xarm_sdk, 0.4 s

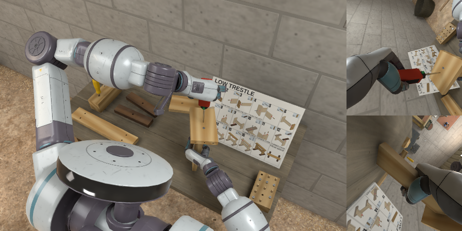R 635 43 126, 95 30 -1, -30 95 -2, 0, tips 23 59 146, 30 69 153, 7 53 151. L 603 12 463, 68 22 -70, -30 95 0, 35, tips 17 -29 153, 24 -84 153, 5 -84 153. Base. Camera -73 -300 1222, 53 36 -77, 51 -86 -4
right.set_servo_cartesian([635.1, 43.3, 126.2, -114.6, 88.7, -96.9])
right.set_gripper_position(0)
right.move_thumb(22.9, 58.6, 146.2)
right.move_index(29.8, 68.8, 152.9)
right.move_middle(7.0, 53.4, 150.7)
left.set_servo_cartesian([603.1, 12.3, 462.9, 179.7, 45.8, -162.9])
left.set_gripper_position(249)
left.move_thumb(16.8, -28.6, 152.8)
left.move_index(24.4, -83.7, 153.4)
left.move_middle(4.8, -84.1, 152.9)
base.move(0.0, 0.0, 0.0)

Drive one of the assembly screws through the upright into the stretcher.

right.set_servo_cartesian([635.0, 43.7, 126.2, -114.7, 88.7, -97.1])
right.move_thumb(21.1, 50.9, 147.8)
right.move_index(30.2, 66.9, 152.6)
right.move_middle(5.9, 56.3, 152.2)
left.set_servo_cartesian([602.1, 12.0, 472.1, 180.0, 45.3, -163.7])
left.set_gripper_position(140)
left.move_thumb(22.8, -78.6, 132.8)
left.move_index(29.4, -47.9, 138.5)
left.move_middle(6.2, -66.4, 145.6)
